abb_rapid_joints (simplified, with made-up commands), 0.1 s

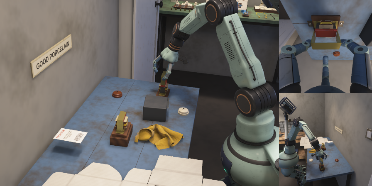R joints 65 25 98 36 45 -133, 285 -475 927, 33 -8 -94, 67 72 17, 66, tips 0 -46 147, 42 25 147, -24 14 144. Torso joints 190. Base. Camera 470 1128 1642, -4 -89 -46, -100 3 3
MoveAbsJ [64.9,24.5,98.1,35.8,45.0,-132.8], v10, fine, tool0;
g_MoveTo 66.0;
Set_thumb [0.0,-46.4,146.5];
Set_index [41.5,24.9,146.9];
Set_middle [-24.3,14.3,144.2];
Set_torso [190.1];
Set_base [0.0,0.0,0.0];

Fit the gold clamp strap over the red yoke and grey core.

MoveAbsJ [64.8,24.9,98.3,36.2,44.4,-133.3], v30, fine, tool0;
g_MoveTo 50.9;
Set_thumb [0.0,-35.8,145.3];
Set_index [31.4,10.6,144.7];
Set_middle [-24.0,14.3,144.1];
Set_base [-0.2,-0.1,0.0];
